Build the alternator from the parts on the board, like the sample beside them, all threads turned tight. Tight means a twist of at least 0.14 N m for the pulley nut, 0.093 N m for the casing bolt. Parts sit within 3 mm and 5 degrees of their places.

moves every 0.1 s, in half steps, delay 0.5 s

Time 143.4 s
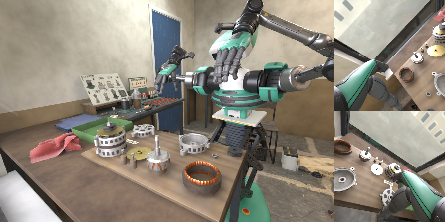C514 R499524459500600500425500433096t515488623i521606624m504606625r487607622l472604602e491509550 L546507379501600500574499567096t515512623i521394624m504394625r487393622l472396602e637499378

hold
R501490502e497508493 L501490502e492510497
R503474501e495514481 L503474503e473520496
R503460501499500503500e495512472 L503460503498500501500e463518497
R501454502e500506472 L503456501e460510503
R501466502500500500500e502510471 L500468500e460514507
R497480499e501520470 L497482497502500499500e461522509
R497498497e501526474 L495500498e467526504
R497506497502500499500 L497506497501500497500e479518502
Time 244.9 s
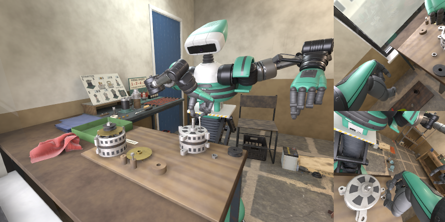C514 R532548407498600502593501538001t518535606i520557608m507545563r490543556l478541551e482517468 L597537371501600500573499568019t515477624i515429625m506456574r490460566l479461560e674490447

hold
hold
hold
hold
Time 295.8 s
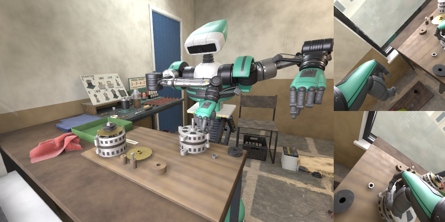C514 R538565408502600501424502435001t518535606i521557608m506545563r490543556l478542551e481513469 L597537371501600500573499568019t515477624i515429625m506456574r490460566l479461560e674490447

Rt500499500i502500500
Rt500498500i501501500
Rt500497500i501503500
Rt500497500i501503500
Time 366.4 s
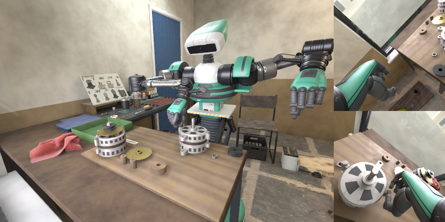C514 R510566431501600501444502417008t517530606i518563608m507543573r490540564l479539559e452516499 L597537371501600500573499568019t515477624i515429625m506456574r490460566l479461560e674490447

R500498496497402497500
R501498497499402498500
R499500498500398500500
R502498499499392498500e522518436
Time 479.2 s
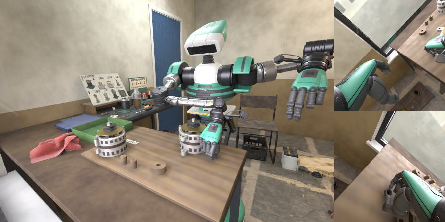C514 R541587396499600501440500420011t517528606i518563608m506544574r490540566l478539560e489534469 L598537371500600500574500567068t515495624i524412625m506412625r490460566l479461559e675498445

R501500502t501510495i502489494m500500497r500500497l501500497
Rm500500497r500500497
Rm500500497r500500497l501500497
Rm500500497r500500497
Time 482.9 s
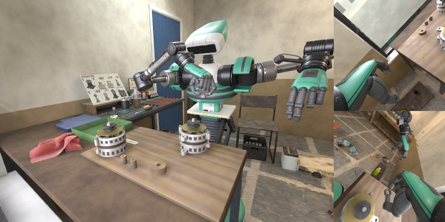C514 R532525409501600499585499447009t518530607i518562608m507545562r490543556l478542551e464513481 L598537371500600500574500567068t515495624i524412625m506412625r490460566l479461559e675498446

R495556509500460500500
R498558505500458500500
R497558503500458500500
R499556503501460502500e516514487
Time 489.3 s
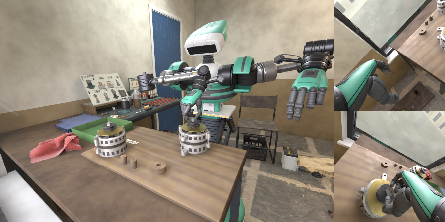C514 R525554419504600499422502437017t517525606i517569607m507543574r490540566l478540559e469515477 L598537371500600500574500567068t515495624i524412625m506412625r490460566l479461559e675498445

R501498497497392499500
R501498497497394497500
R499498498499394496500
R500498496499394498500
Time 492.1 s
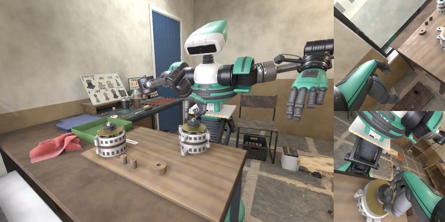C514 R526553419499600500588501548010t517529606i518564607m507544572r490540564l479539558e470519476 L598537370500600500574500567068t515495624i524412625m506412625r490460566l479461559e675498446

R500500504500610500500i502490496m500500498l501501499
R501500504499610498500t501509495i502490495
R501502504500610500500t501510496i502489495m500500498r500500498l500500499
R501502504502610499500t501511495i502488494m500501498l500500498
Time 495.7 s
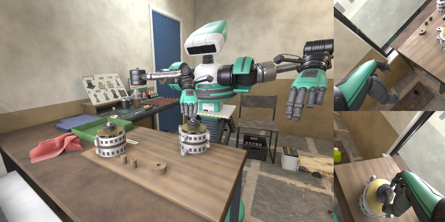C514 R524554419499600501500501400017t517525607i517569608m507544574r490540566l478539559e456508492 L598537371500600500574500567068t515495624i524412625m506412625r490460566l479461559e675498445

R504500499499392498500e534524450
R502500499497390499500
R502500499498388501500
R503500501498388501500e565494425
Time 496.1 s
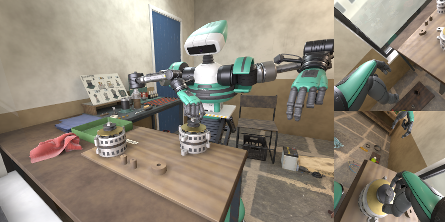C514 R524553419499600501569501428017t517525607i517569608m507544574r490540566l478539559e452513498 L598537371500600500574500567068t515495624i524412625m506412625r490460566l479461559e675498446

R503500501500392500500
R500500500500428500500e548482453
hold
R496500501499494503500
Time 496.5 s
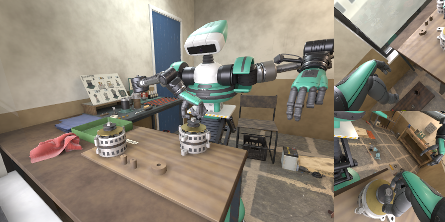C514 R525553419499600500600501496017t517525607i517569608m507544574r490540566l478539559e458518489 L598537371500600500574500567068t515495624i524412625m506412625r490460566l479461559e675498446

hold
hold
Rt500502500i500497500
R502500499500502500500t500505500i501495500
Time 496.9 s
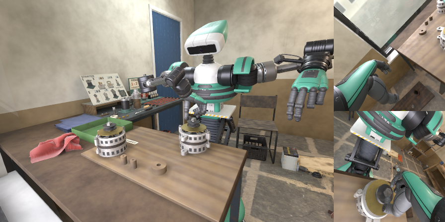C514 R526554419500600500584500554017t517525607i517569608m507544574r490540566l478539559e470517476 L598537370500600500574500567068t515495624i524412625m506412625r490460566l479461559e675498445

R502500499500504500500i501495500
Ri500496500
R500500500500502500500
Rt500500499i500497499
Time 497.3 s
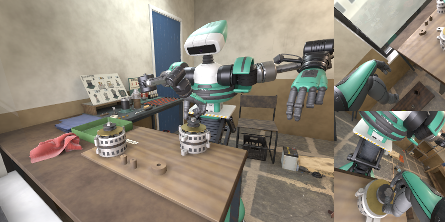C514 R525553419499600500583501555016t517525607i517569608m507544574r490540566l478539559e471516476 L598537371500600500574500567068t515495624i524412625m506412625r490460566l479461559e675498446

R500502500500506500500t501508496i502490495m500500498r500500498l501500498
R500502500500540500500t502516492i504483490m500500497r500500497
R498500501500580500500t502518491i504483489m500500497l501500497
R496500501500604500500i504482491m500500497r500500497
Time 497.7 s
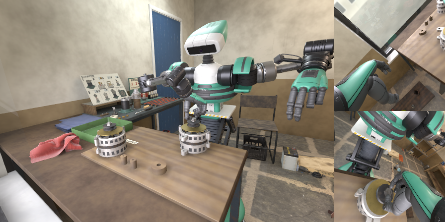C514 R525554419499600500584501554010t517529607i518564608m507544574r490540566l478539559e471516476 L598537371500600500574500567068t515495624i524412625m506412625r490460566l479461559e675498445

R497500503502610499500t500515493i503484492m500500497r500500497l500500498
R499500503502612499500t500514494i503485493m500500497r500500497l500500498
R500500504500610500500t499512495i502487494m500500497r500500497l500500498
R500500504499610498500t499510495i502489495m500500497r500500497l500501498
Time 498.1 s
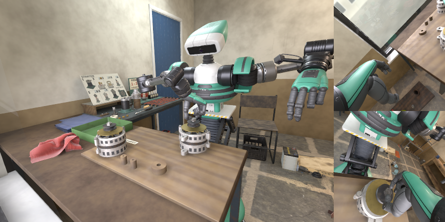C514 R526554419499600500593501538009t519529607i518563608m507544571r490540564l479539557e469517477 L598537370500600500574500567068t515495624i524412625m506412625r490460566l479461559e675498445

R500500506499610498500t499508496i502491496m500500497l500501498
R502502506502610499500t500506496i502492496m500500497r499501498l500501498
R502502506503608501500t500505497i501493497m500501498
R501500504501608502500t500504497l500501499
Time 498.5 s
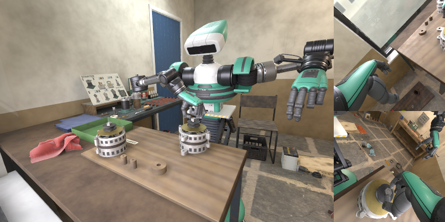C514 R525554418499600501592502462009t519529607i518563608m507544568r491540560l479540555e456517491 L598537370500600500574500567068t515495624i524412625m506412625r490460566l479461559e675498445

R501500504501610502500i501493497m500501499r500501499l500501499
R501500502500612500500t500505497
R501500502500612500500r500502499
R501500502501612502500
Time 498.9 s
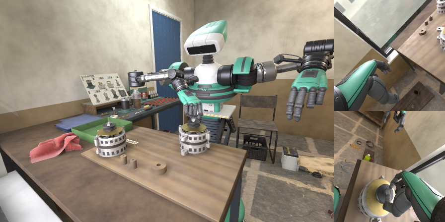C514 R524554419500600502539502408009t518529607i518563609m507544564r490541557l479541552e452511498 L598537371500600500574500567068t515495624i524412625m506412625r490460566l479461559e675498445

R503500501501606504500
R503500501501572504500
R502500499501532502500
hold
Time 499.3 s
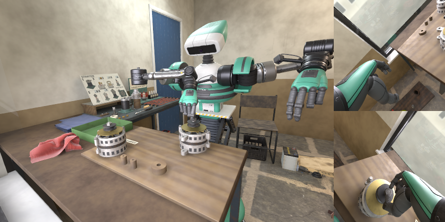C514 R524554419501600501464501407010t518529607i518563608m507545563r490542556l478542551e458507489 L598537371500600500574500567068t515495624i524412625m506412625r490460566l479461559e675498445

hold
R500500500e502490499
Rt500502499i501497499
Rt500499500i500501500
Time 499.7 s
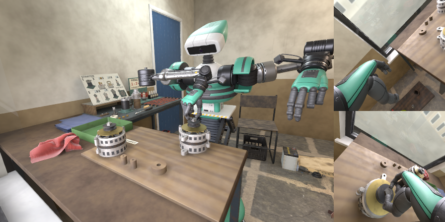C514 R525554419501600500417501444010t518529607i518563608m507545563r490543556l478542551e470508476 L598537370500600500574500567068t515495624i524412625m506412625r490460566l479461559e675498445

hold
Rt500498500i500502500
Rt500497500i500503500
Rt499496500i499505500m500500501r500500501l500500501
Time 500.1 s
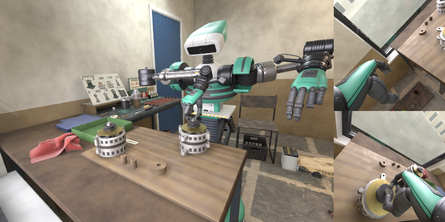C514 R524554419500600500417501445010t518529607i518563609m507545563r490543556l478542551e471508475 L598537371500600500574500567068t515495624i524412625m506412625r490460566l479461559e675498446

Rm500499505r500497503l500498504
Ri499502499m500499506r500498506l500499503
Rm500500506r500499504l501498505
Rt500501499m499500506r500500503l500500503
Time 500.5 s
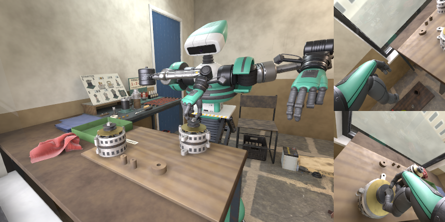C514 R524554419501600501417501445012t518527607i518565609m507545563r490543556l478542551e471507475 L598537371500600500574500567068t515495624i524412625m506412625r490460566l479461559e675498445

Rm499499505r500500502l500500503
R501498502500498500500r500500502
R500500500500468500500r500500502e478472521
R500500500500426500500r500500502l501500501e452466547
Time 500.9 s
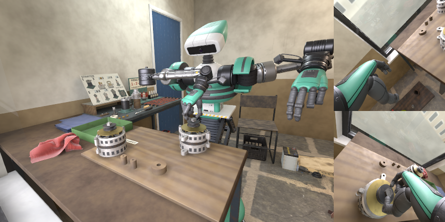C514 R524554419500600501417501445017t517524607i517569608m507544568r490541561l478540554e471507475 L598537371500600500574500567068t515495624i524412625m506412625r490460566l479461559e675498445

R498498501499398498500r500500502
R499498503499390498500
R500496500497388499500l500499501
R500498500497388499500 L500498500
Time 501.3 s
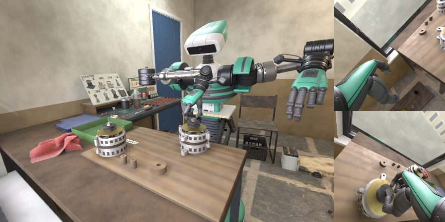C514 R525554419501600501418501443016t517525606i517569608m506543574r490541563l478540558e471507475 L598537371500600500574500567068t515495624i524412625m506412625r490460566l479461559e675498445

R501498497497392499500
R501498497497396497500
R499498498497398497500
R499498496497400499500
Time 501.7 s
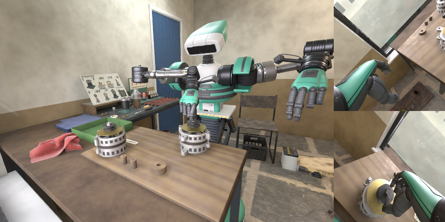C514 R524554419500600502474502404016t517525606i517569608m506543574r490541565l479540559e460504487 L598537371500600500574500567068t515495624i524412625m506412625r490460566l479461559e675498445

R499498496499398498500
R501500497499394498500
R502500499499390498500e538524444
R502500499498390501500
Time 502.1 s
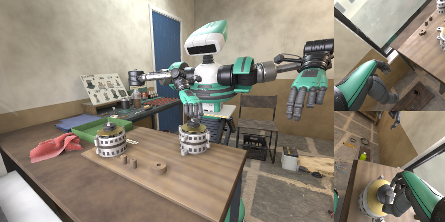C514 R525554419499600501547501412016t517525606i517569608m506543574r490541566l478539559e452509498 L598536371500600500574500567068t515495624i524412625m506412625r490460566l479461559e675498446

R502500499498390501500
R503502501500388500500e570490425
R503500501500404500500
R501498502500446500500
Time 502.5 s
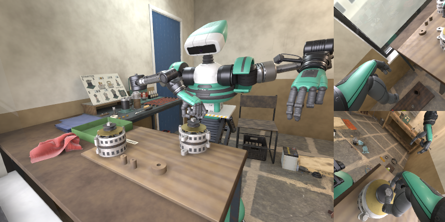C514 R525554418499600500594501466016t517525606i517569608m506543574r490541566l478539559e454516494 L598536371500600500574500567068t515495624i524412625m506412625r490460566l479461559e675498446

R499500503501482502500
R496500501
hold
hold
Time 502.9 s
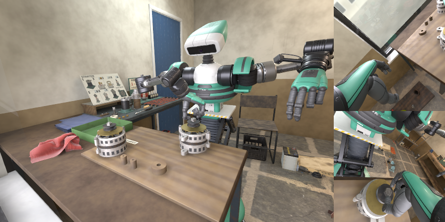C514 R525554419500600500590500543016t517525606i517569608m506543574r490541566l478539559e466518480 L598537371500600500574500567068t515495624i524412625m506412625r490460566l479461559e675498445

Rt500504500i500496500
R503502501498502501500i501495500
R503502501498504501500t501504500i501495500
Rt500502500i500496500
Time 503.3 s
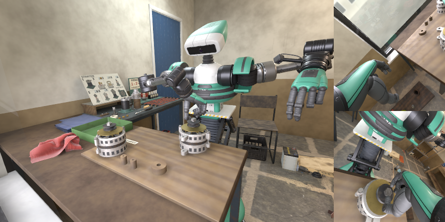C514 R525553419500600500583500556016t517525606i517569608m506543574r490541566l478539559e471516475 L598536371500600500574500567068t515495624i524412625m506412625r490460566l479461559e675498445

Rt500498500i500499499
Rt500504498i501494497m500500499r500500499l501500499
R500500500500516500500t502514494i503486493m501500497r500500497l501500497
R498500501500556500500t502521490i504481489
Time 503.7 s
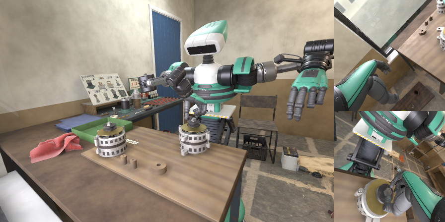C514 R526554419499600500584501555011t517528606i518565608m506543574r490541566l478539559e471516475 L598537371500600500574500567068t515495624i524412625m506412625r490460566l479461559e675498445

R496500501500592500500t501519490m500500497r500500497l501500497
R496500501500610500500t500518491i503482490m500500497r500500497
R497500503500612500500t500516493i503484492m500500497l500500498
R500500504500610500500t500514494i502486493m500500497r500500497l500500498
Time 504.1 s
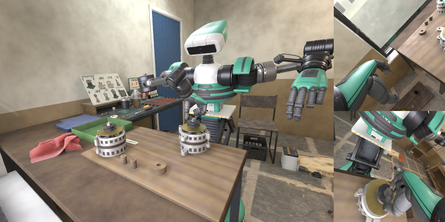C514 R526554419499600500584501554009t517529606i518563607m506543573r490541565l479539559e471516476 L598536371500600500574500567068t515495624i524412625m506412625r490460566l479461559e675498445

R500500504500608500500t500511494i502487494m500500497l500500498
R501500504500608500500t500509495i502490495m500500497r500501497l500501498
R501500504500608500500t500507496i502491496l500501498
R501500504500608500500t500506497i501493497m500501498
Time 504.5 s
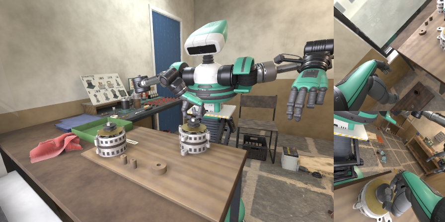C514 R525554418498600500600502493008t519530607i519563608m506543569r490540561l479539555e461518485 L598537370500600500574500567068t515495624i524412625m506412625r490460566l479461559e675498445

R503500503501608502500t500504497i501494497r499501499l500501499
R503500503501610502500t500503498i501495498m500501499
R503500501501612502500i501496498r500501499l500501499
R503500501499612503500t500502498m500501500r500501500l500501500
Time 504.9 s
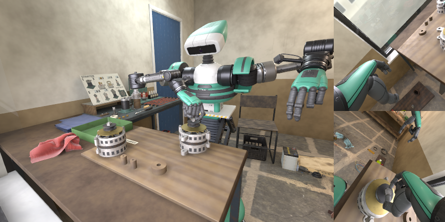C514 R524554418498600501567503425008t518530607i518562608m506543565r490541558l479540553e453513497 L598537371500600500574500567068t515495624i524412625m506412625r490460566l479461559e675498445

R503500501499612503500i500496498m500500501l500500501
R500500500499612503500m500500502r500500501
R500500500501596502500t500503498
R500500500501556502500i501495498
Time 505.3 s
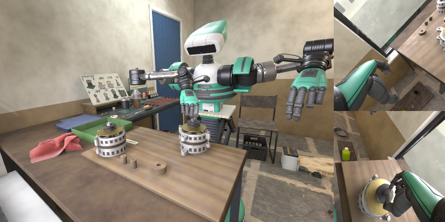C514 R524554419499600503496503400008t517530607i518563608m506544563r490542557l478541551e454508494 L598536371500600500574500567068t515495624i524412625m506412625r490460566l479461559e675498445

Rt501503498m500500499
Rr500501499l501500499
hold
Rt500502499i500497499e504490499
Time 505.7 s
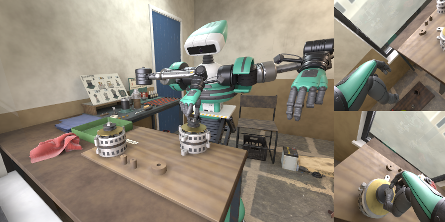C514 R524554419501600502427502432008t517530607i518563608m506545565r490542557l478541552e466507480 L598536371500600500574500567068t515495624i524412625m506412625r490460566l479461559e675498445

Rt500501500i500499500r500499501l500500501
Rt500499500i500501500m500500501l499500501
Rt500498500i500502500
Rt500497500i500503500
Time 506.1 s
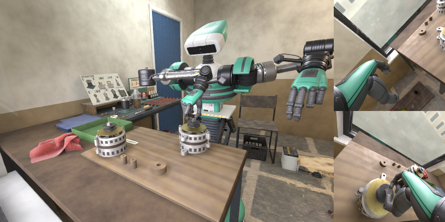C514 R524554419501600502417501444008t517530607i518563608m506545564r490543557l478541552e471508475 L598536371500600500574500567068t515495624i524412625m506412625r490460566l479461559e675498445

R500498500t500497500i500503500
Rt500496500i500505500m500499503r500500502l501500501
Rt500498500i499503500m500499505r500498503l500500503
Rm500500506r500497504l501498505
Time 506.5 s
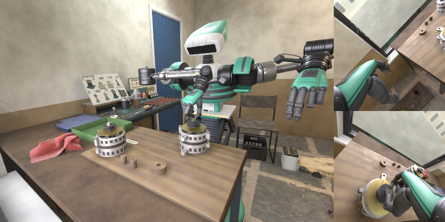C514 R524554419500600502417501444009t517529607i518563608m506545564r490542558l478541552e471507475 L598536371500600500574500567068t515495624i524412625m506412625r490460566l479461559e675498446

Rm500500505r500498503l501499503
Rm500500504r500500502
Rr500500502l500500502
R500500500500484500500r500500502e489482511
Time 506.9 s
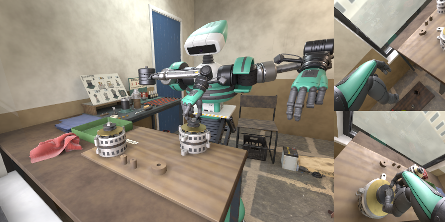C514 R524554419500600502417501444016t517525607i518568608m506544567r490542559l478541553e471507475 L598536371500600500574500567068t515495624i524412625m506412625r490460566l479461559e675498445

R500500500500444500500m500500501r500500502e463466536
R501500502499408498500l501500501
R501498502497392499500r500501502
R500498500497388499500
